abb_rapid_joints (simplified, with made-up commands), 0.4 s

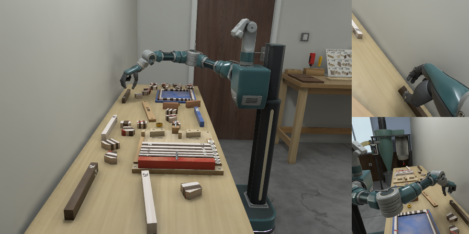R joints 103 41 -98 76 89 -48 15, 715 -139 926, 14 8 -99, 91 39 16, 34, tips 15 22 125, 24 71 125, 6 71 126, -10 40 66, -21 39 60. Torso joints 523. Base. Camera 451 1593 1316, -1 -95 -32, -100 0 3
MoveAbsJ [103.2,41.1,-97.8,76.4,89.2,-48.0,15.4], v10, fine, tool0;
g_MoveTo 33.8;
Set_thumb [14.8,22.4,124.7];
Set_index [23.7,71.4,125.1];
Set_middle [6.4,71.2,125.5];
Set_ring [-9.6,40.5,66.3];
Set_little [-21.2,39.0,59.6];
Set_torso [523.0];
Set_base [0.0,0.0,0.0];

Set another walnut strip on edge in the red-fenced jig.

MoveAbsJ [104.0,39.0,-101.4,60.6,87.9,-56.8,20.4], v300, fine, tool0;
Set_thumb [15.0,23.3,123.9];
Set_index [23.6,71.1,125.2];
Set_middle [6.4,70.7,124.7];
Set_ring [-9.7,40.5,66.5];
Set_little [-21.0,38.9,59.6];
Set_torso [522.0];
